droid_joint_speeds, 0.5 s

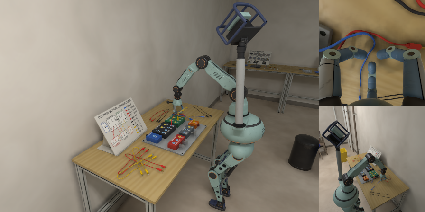R joints 0 42 97 0 34 90, 512 -4 837, 0 0 -100, 0 -100 0, 22, tips 0 -19 132, 16 10 133, -16 10 133. Torso joints 290. Base. Camera -272 1586 1661, 48 -78 -39, -85 -53 0

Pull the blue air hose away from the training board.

[0.00, 0.07, -0.02, 0.00, -0.05, 0.00, 0.84, 0.000, 0.000, 0.000, 0.000, 0.000, 0.000, 0.000, 0.000, 0.000, 0.000, 0.000, 0.000, 0.000]
